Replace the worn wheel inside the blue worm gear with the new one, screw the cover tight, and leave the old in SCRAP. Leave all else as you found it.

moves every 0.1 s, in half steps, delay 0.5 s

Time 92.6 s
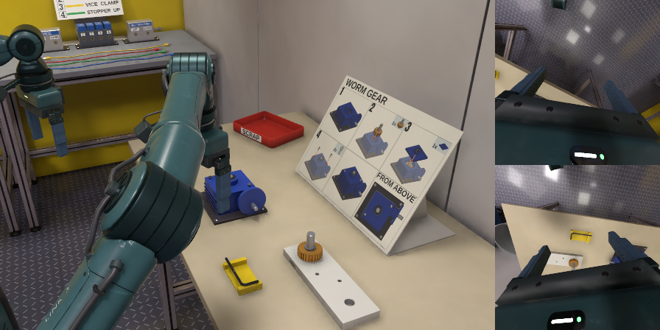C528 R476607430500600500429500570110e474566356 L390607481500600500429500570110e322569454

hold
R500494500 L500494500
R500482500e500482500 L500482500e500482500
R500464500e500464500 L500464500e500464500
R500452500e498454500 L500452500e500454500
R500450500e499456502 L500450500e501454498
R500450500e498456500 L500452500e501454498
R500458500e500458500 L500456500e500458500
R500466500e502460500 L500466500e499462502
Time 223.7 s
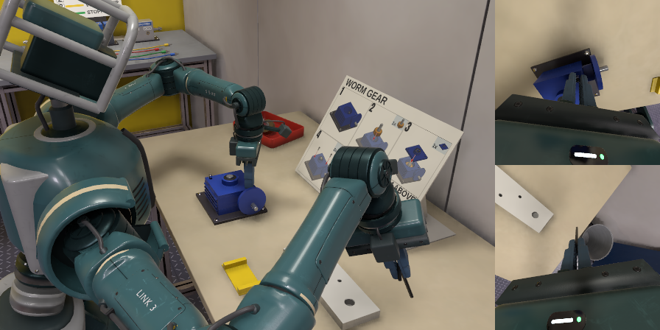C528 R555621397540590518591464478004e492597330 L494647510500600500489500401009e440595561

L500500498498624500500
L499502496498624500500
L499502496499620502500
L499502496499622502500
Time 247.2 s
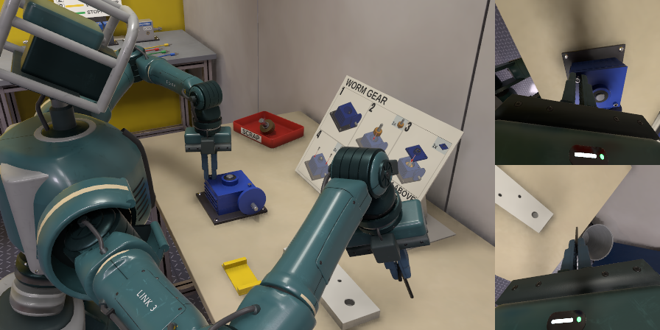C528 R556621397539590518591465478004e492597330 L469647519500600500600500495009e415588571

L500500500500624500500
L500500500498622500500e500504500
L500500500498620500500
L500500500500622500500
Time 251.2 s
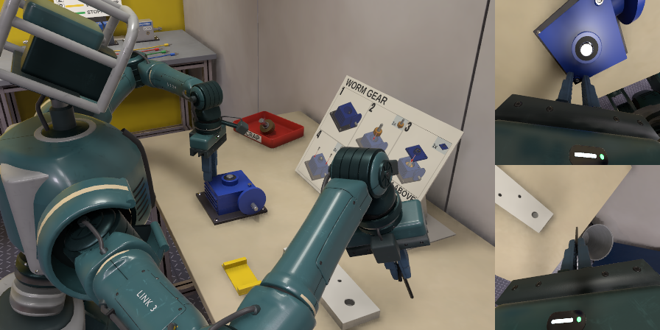C528 R556621397539590518591465478004e492597330 L469647519500600500476500403018e415592571

L500500500502378500500e498490500
L500500500502378500500
L500500500502380500500
L500502500500386500483e498490499
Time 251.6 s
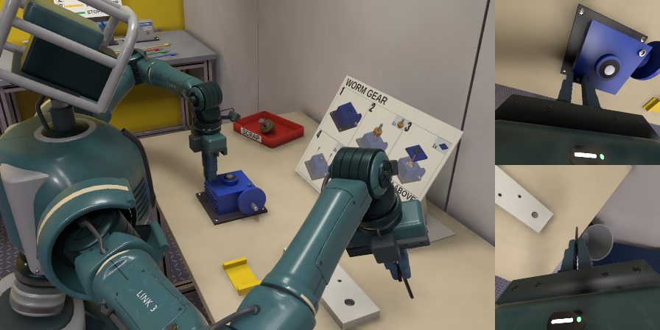C528 R556621397539590518591465478004e492597330 L469647519500600500561500420018e415590571

L500500500500428500500
L500498500500472500500
hold
L500500500500510500500
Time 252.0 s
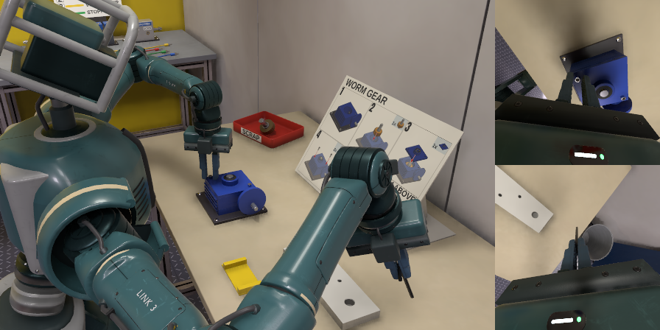C528 R556621397539590518591465478004e492597330 L469647519500600500600500498018e415589571

L500500500500552500500
L500500500500594500500
L500500500498616500500
L500500500498620500500e500504500
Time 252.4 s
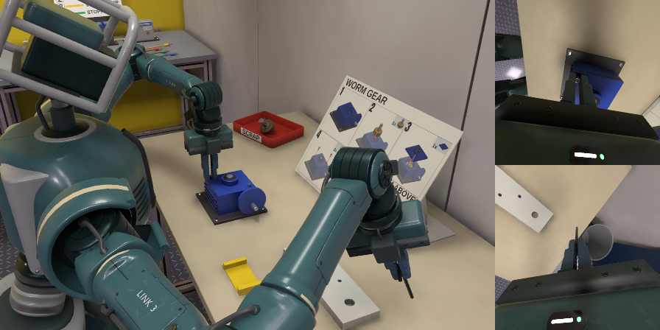C528 R556621397539590518591465478004e492597330 L469647519500600500592500540009e415587570

L500500500500622500500
L500500500500620500500
L500500500498622500500
L500500500498622500500e500502500
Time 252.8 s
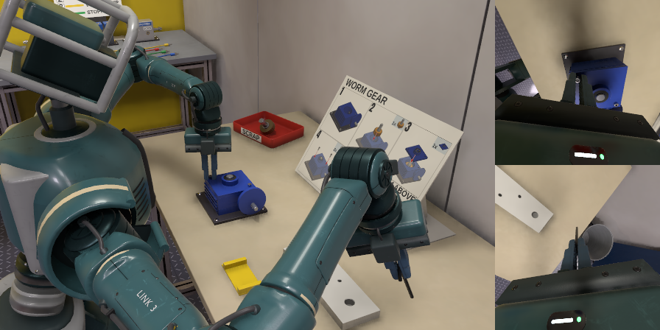C528 R556621397539590518591465478004e492597330 L469647519500600500600500495009e415588571

L500500500500622500500
L500500500500622500500
L500500500498624500500
L500500500498624500500
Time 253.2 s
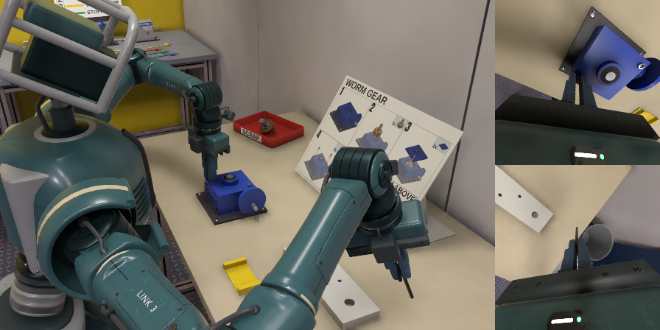C528 R556621397539590518591465478004e492597330 L470647519500600500558500419009e415590571

L500500500498620500500e500502500
L500500500500620500500
L500500500500624500500
L500500500498620500500
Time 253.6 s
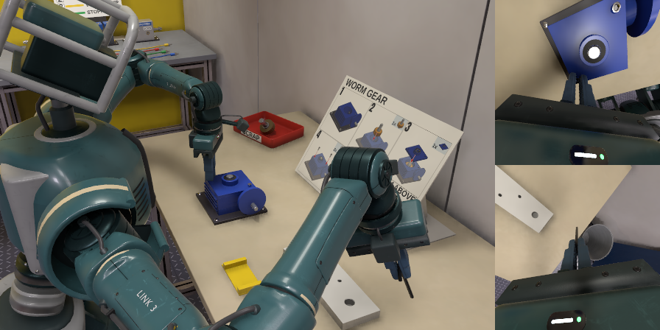C528 R556621397539590518591465478004e492597330 L470647519500600500473500404009e415591571

L500500500498622500500e500504500
L500500500498622500500
L500500500500622500500
L500500500500620500500
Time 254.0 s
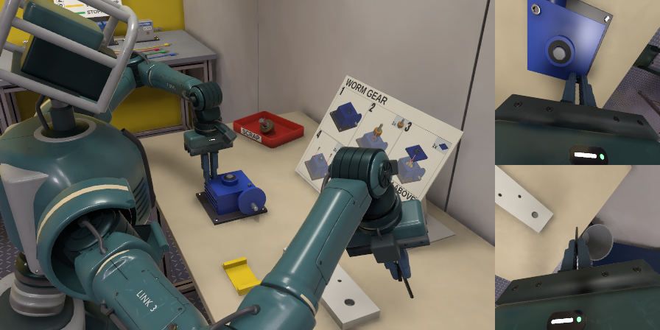C528 R556621397539590518591465478004e492597330 L469647519500600500408500461009e415593571

L500500500500620502500e500502502
L500500500500622502500
L500500500499624502500
L500500500499614502500
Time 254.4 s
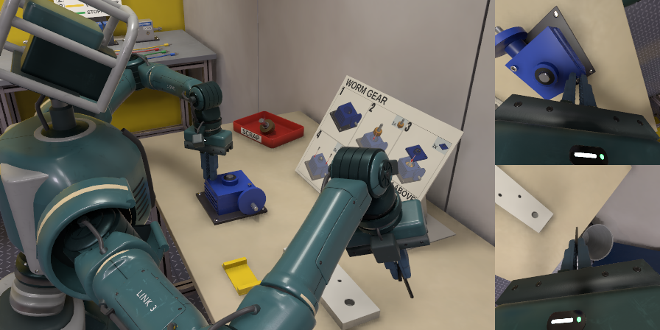C528 R556621397539590518591465478004e492597330 L469647519500600500412500548009e415594572

L500500500500574500500e500500500
hold
L500500500500504500500
hold
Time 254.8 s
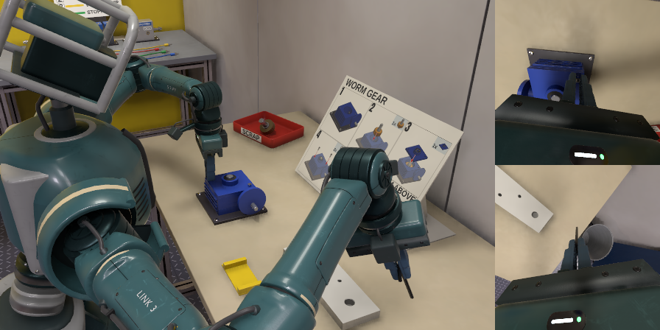C528 R556621397539590518591465478004e492597330 L470647519500600500482500598009e415596572

hold
L500500500500450500510
L500498500500400500509
L500498500502380500500e498490500
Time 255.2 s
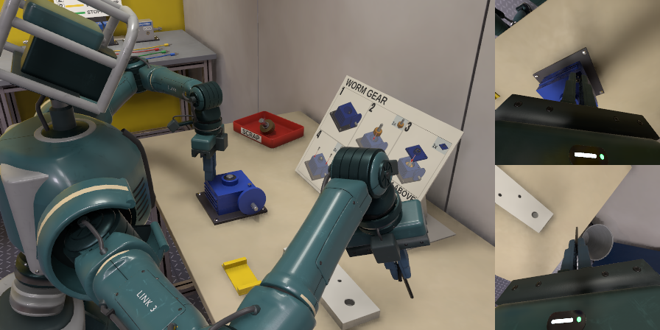C528 R556621397539590518591465478004e492597330 L470647519500600500526500597009e416596572

L500498500502378500500
L500500498500380500500
L500500500500378500500e496492501
L500500500502378500500
L500500500502380500500
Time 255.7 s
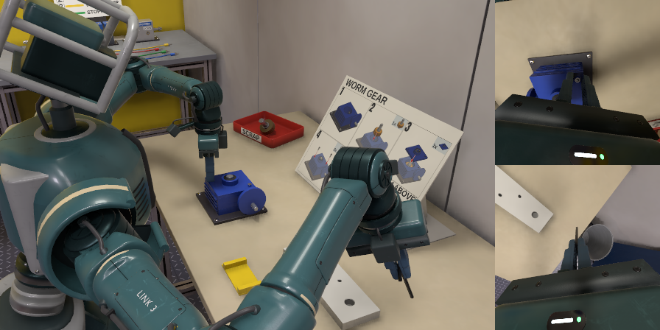C528 R556621397539590518591465478004e492597330 L470647519500600500491500600018e416596572

L500500500502378500500
L500500500500376498500e496492499
L500500500500378498500
L498500500502380500500
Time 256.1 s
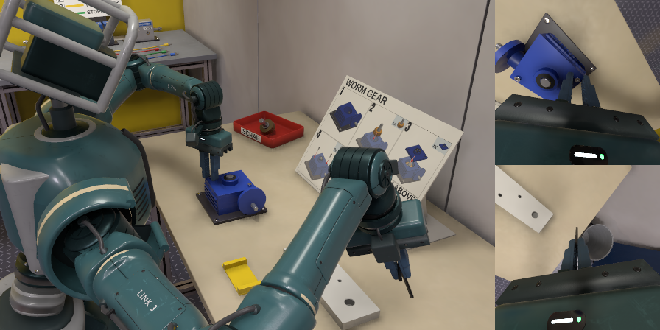C528 R556621397539590518591465478004e492597330 L469647519500600500416500554018e415594571

L500500500502378500500e501488498
L500500500502378500500
L500500500500378500500
L500500500500378500500
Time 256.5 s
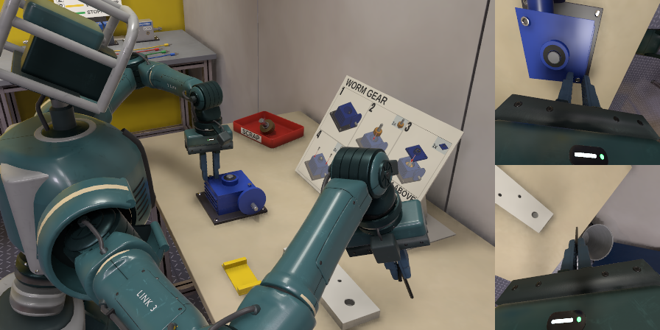C528 R556621397539590517591465478004e492597330 L470647519500600500405500469018e415593571

L500500500500378500500e498492499
L500500500502378500500
L500500500502378500500
L500500500502378500500e501490498
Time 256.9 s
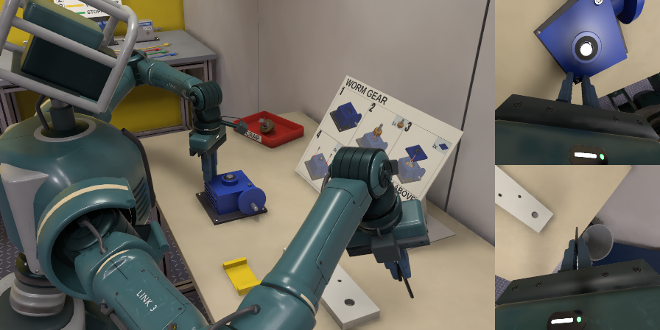C528 R556621397539590518591465478004e492597330 L469647519500600500464500407018e415591571

L500500500500378500500
L500500500500378500500
L500500500502378500500e501490498
L500500500502384500483
